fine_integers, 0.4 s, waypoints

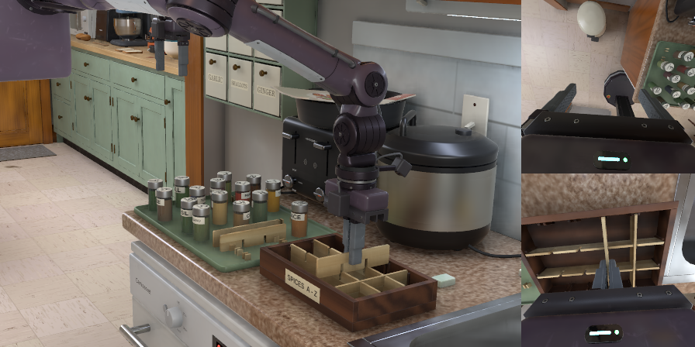R 428 -558 74, -1 0 -100, -5 -100 0, 3. L 510 241 291, 0 0 -100, 0 -100 0, 110. Base. Camera -370 -1468 527, 54 80 -25, 83 -55 1
42810,-55809,7415,31389,-795,-120,321,50979,24135,29146,-31404,1,25,11000,0,0,0

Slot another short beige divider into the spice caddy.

42803,-55892,7162,31366,-770,-24,22,50996,24089,29146,-31409,1,14,11000,-17,-12,-1
